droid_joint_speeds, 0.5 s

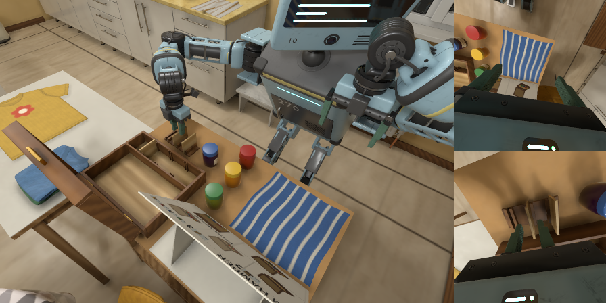R joints 128 67 -88 117 -86 95 -127, 454 -332 83, 0 -1 -100, 4 100 -1, 30. L joints 158 44 -77 107 128 -115 75, 380 205 346, 0 0 -100, 0 100 0, 110. Torso joints 319. Base. Camera 904 248 757, -53 -40 -75, -62 79 2

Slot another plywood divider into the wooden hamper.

[-0.05, 0.01, -0.07, 0.01, -0.06, -0.10, -0.01, 1.00, 0.00, 0.00, 0.00, 0.00, 0.00, 0.00, 0.00, 0.00, 0.002, 0.000, 0.000, 0.000]
